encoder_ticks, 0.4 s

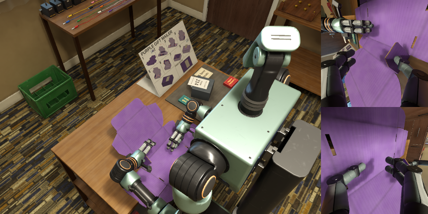R joints -13 -3 103 42 -93 -92, 337 -53 855, -3 71 -70, -3 70 71, 45, tips 0 -29 143, 12 33 147, -12 33 147. L joints -11 7 110 59 -85 -83, 388 84 928, 15 -79 -59, 3 60 -80, 91, tips 0 55 145, 12 -53 147, -12 -53 147. Torso joints 814. Base. Camera -63 524 2010, 41 -49 -77, -77 -64 0
1905,2010,3224,2529,993,1003,45,0,-29,143,12,33,147,-12,33,147,1922,2130,3304,2719,1081,1109,91,0,55,145,12,-53,147,-12,-53,147,814,0,0,2048

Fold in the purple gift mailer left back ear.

1907,2015,3196,2536,1009,989,86,0,-71,142,12,33,147,-12,34,147,1910,2034,3286,2631,1130,1085,89,0,53,146,12,-53,147,-12,-53,147,812,0,0,2048
